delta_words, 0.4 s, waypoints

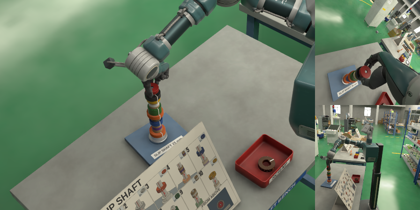R -111 1135 1134, 0 100 0, 22 0 98, 37, tips 14 21 124, 24 73 125, 6 72 125, -10 43 56, -22 42 51. Base. Camera 1396, -6 73 68, 100 8 0

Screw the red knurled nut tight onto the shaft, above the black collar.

R left 1 down 1 near 1 ccw 29 open 16t501491500i500510500m501511500r500498504l500498504 B500500500
